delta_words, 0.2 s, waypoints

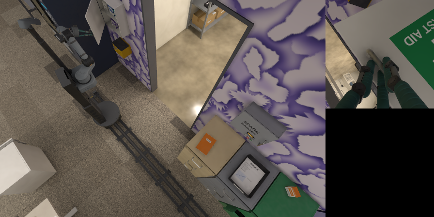R -814 1483 1553, 81 46 37, -41 -1 91, 19. Base. Camera 1760, 1 92 38, 100 -1 0

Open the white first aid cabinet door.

R left 48 away 18 tipnear 1 ccw 1 close 19
